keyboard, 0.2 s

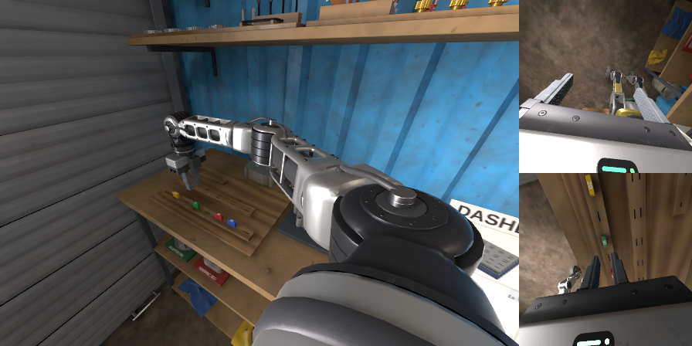R -227 377 532, 0 100 0, 53 0 85, 21. L -413 152 -186, 0 100 0, 53 0 85, 110. Base. Head -58 32. Camera 506, 0 53 85, 100 0 0

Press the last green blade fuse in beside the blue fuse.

-
